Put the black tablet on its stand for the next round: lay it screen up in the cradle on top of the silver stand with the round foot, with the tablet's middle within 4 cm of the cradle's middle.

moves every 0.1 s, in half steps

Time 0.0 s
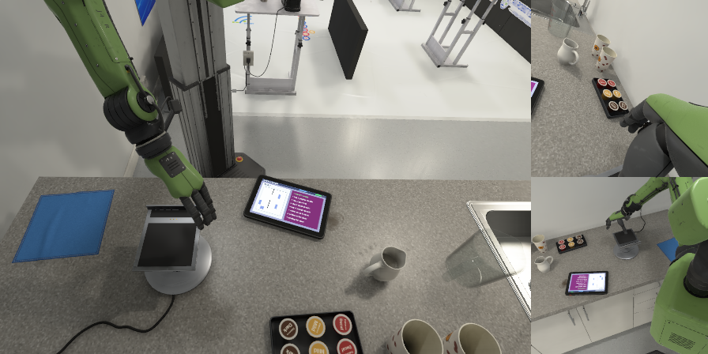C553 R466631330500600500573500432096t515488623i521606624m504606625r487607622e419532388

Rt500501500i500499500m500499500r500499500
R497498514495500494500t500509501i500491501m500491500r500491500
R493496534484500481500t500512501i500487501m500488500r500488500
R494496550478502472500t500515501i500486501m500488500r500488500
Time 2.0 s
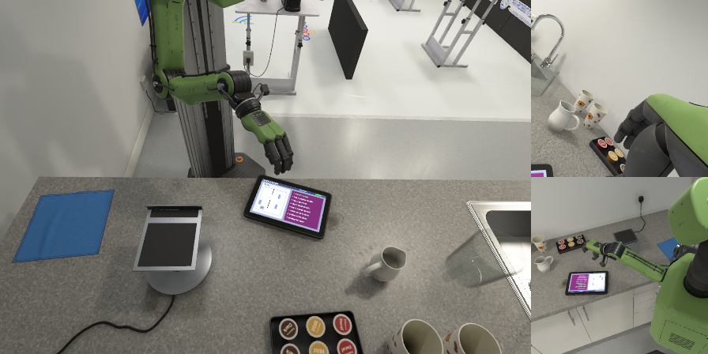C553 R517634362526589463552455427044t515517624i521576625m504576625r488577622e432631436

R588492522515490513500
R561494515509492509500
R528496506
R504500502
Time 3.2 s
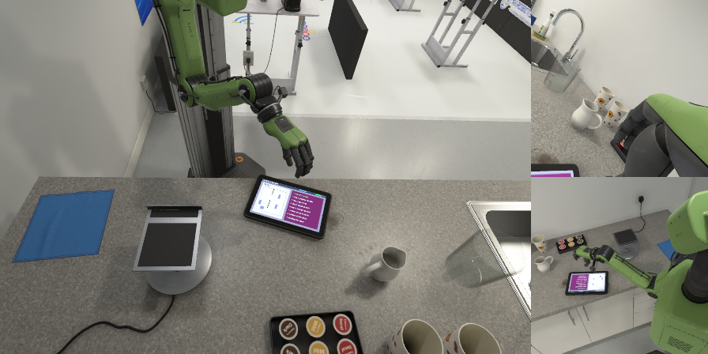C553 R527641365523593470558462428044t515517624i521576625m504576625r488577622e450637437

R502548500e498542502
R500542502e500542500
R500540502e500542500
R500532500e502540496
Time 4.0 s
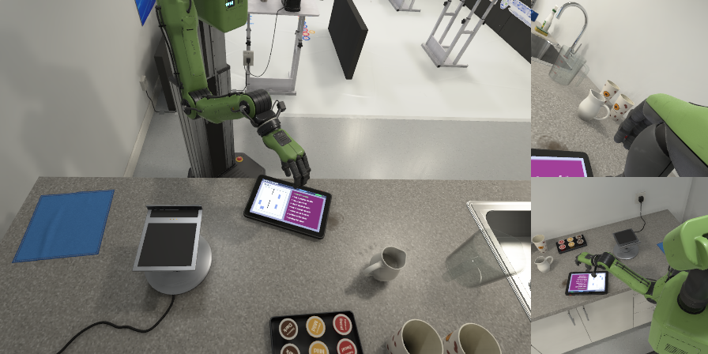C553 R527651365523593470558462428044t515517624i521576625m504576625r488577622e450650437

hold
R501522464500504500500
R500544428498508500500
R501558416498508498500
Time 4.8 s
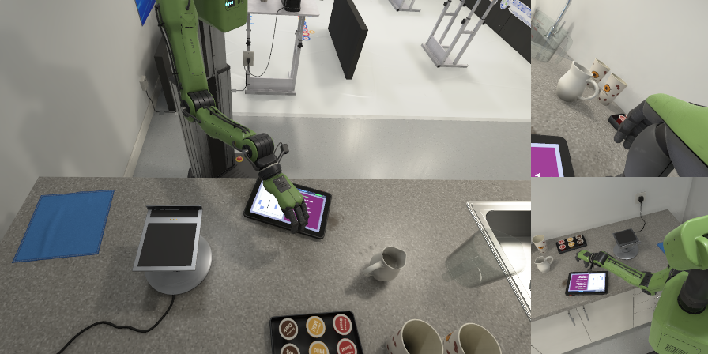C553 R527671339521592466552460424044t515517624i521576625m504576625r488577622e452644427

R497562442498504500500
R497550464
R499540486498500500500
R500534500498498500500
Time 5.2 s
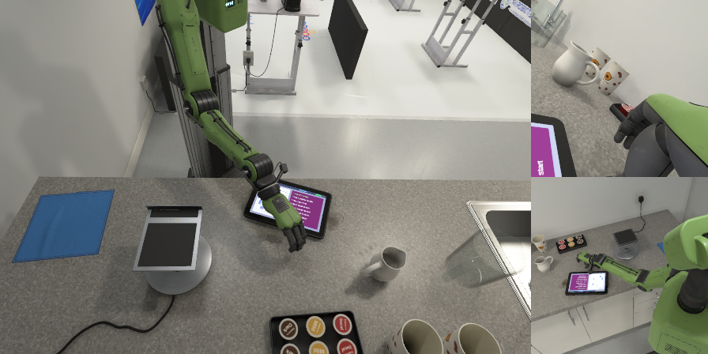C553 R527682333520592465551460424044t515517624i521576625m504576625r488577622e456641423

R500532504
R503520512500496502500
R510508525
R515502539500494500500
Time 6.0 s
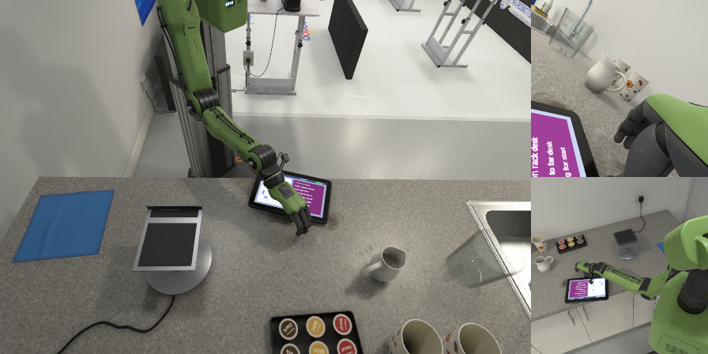C553 R533685349523592468558461429043t514518624i521576625m504576625r488577622e456646432

R516502544500494500500
R508502525500496500500t501498501
hold
R502500500
hold
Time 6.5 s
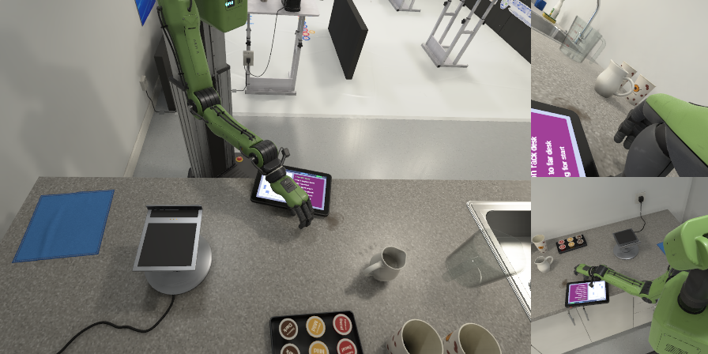C553 R535685353523592469560461430044t514517625i521576625m504576625r488577622e456648436

R500496498
R499470494500502500500
R505446490500502498500
R537450511500496498500t500500499
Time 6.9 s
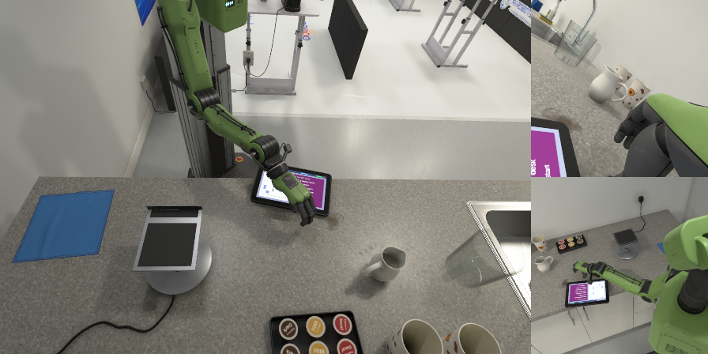C553 R536678352524592468559460430045t515517625i521576625m504576625r488577622e456648435

R571472538500488498500t500501499
R590488552500484498500
R594494552500482498500
R592498552500482500500
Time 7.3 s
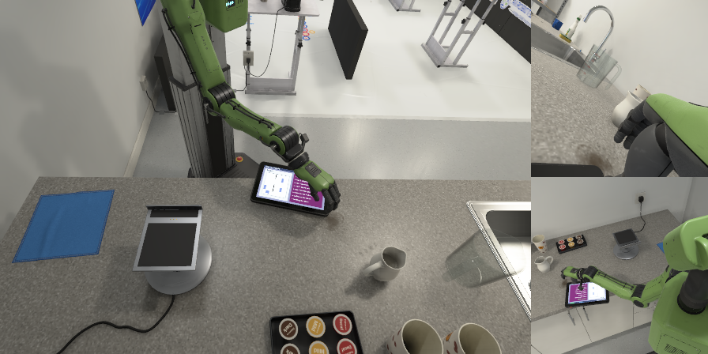C553 R555676363528592472567460437044t515518624i521576625m504576625r488577622e467646438

R590504554502482500500
R592508554500484498500
R588514552500484498500
R555522535
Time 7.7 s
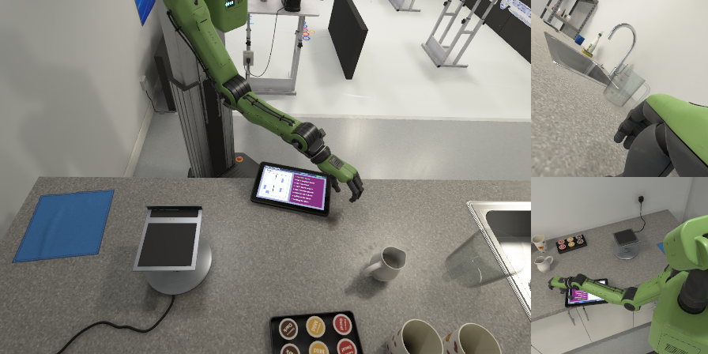C553 R573678373532592476574460446044t515518624i521576625m504576625r488577622e480641442

R519530514
R500536502
R496534500
R488520503500502498500
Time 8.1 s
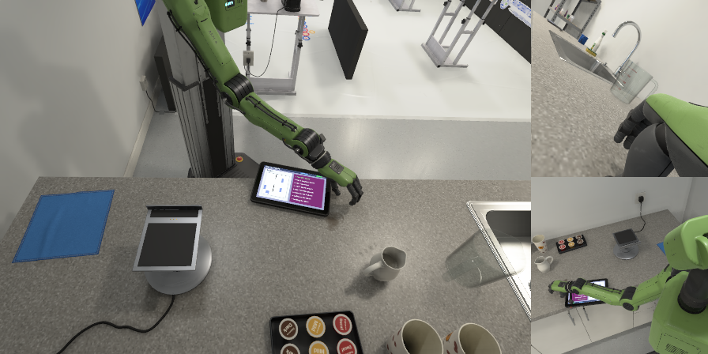C553 R574685374532592476574460445044t515518624i521576625m504576625r488577622e482640441

R477506506
R465500511502502500500
R457500514502502502500
R444504519502504502500
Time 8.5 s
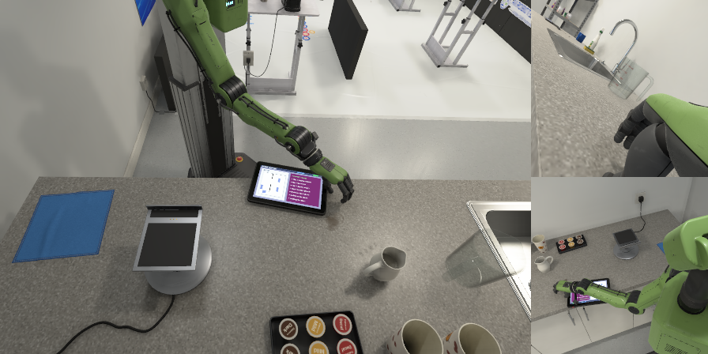C553 R566685376531592476573461444040t516521624i521576625m504576625r488577622e476644445

R436504523t498496501
R434504524502504502500t498495501
R432504524502504502500t498494501
R434504521500504502500t498494500
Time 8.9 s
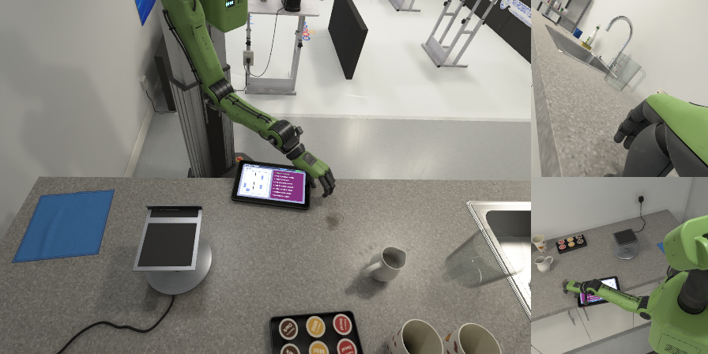C553 R552685381530592475571462441042t515519625i521576625m504576625r488577622e465651453

R436504519500504502500t498494500
R446504516502504502500
R459504513502504502500
R477504506
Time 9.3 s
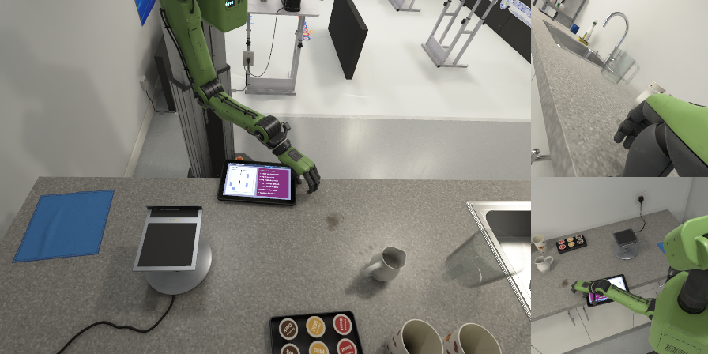C553 R542685384528593475570463439044t515517624i521576625m504576625r488577622e456654458

hold
hold
R500500500t500498500
R500496500t500499500
R506470501
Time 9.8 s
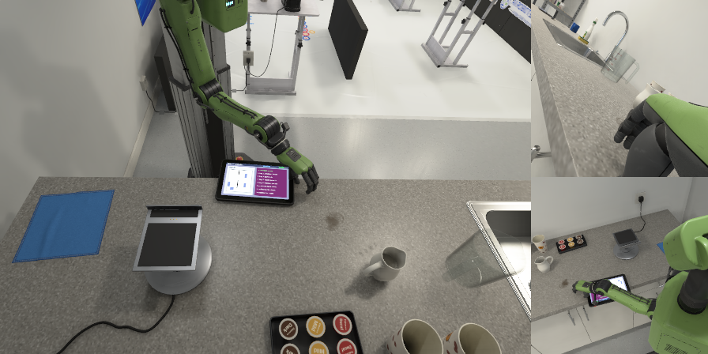C553 R541685384528593475570463439046t515515624i521576625m504576625r488577622e455654458

R508446501496496500500
R486448505482490504500t500502500
R455466508467484511500
R433478514456482518500
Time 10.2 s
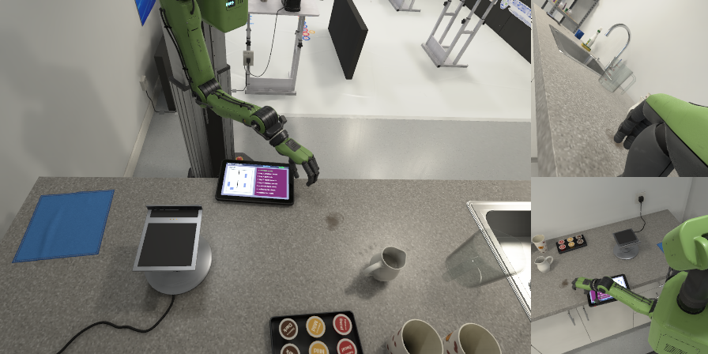C553 R538676385526590465575459448045t515516624i521576625m504576625r488577622e452655460

R424482522450478522500
R417490529448478526500
R413496535447478530500
R412500539447476534500
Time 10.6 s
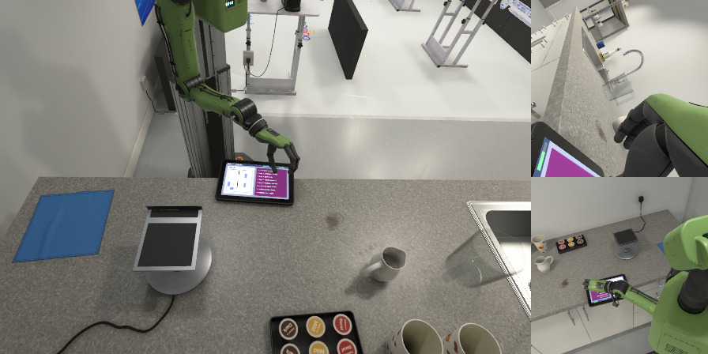C553 R520672390518575437589460478045t515517624i521576625m504576625r488577622e435656471

R412504541447476536500
R414508543449476538500
R418510545450476540500
R422512548452476540500
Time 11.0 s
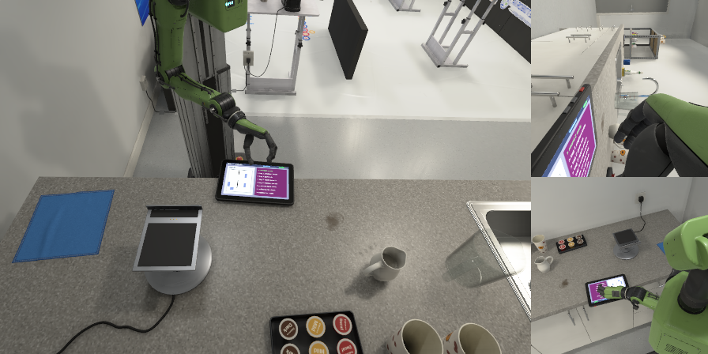C553 R501673398513551415598484506045t515517624i521576625m504576625r488577622e415652483

R424514548452476540500
R428514548452476540500
R432516548454474542500
R434518545454474542500
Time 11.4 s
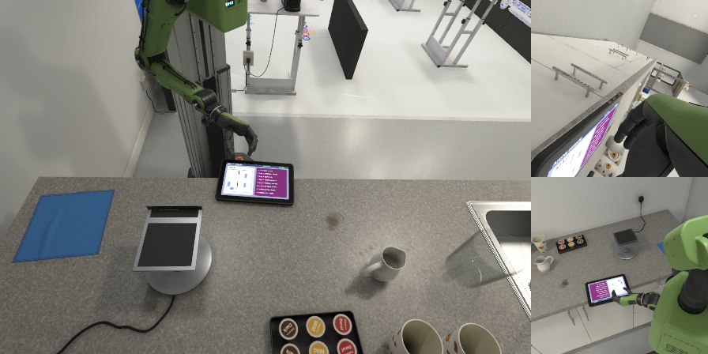C553 R485675408519524405595519524045t515517624i521576625m504576625r488577622e398642492

R438518543454474542500
R442520539454472540500
R447522536454472540500
R451524530454472540500
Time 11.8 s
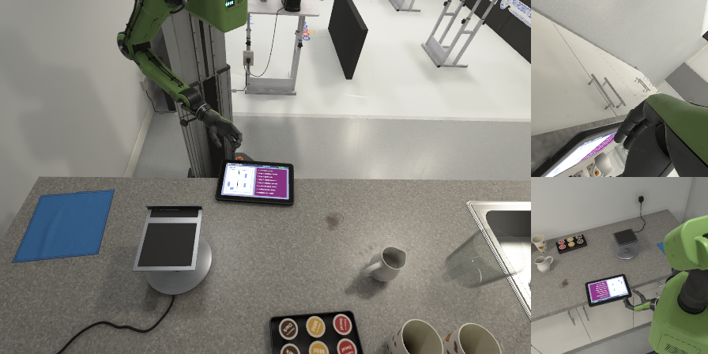C553 R473678417536499407578555529045t515517624i521576625m504576625r488577622e386632495

R456526524454472540500
R461528515453470538500
R467528505453472536500
R474530496455474534500
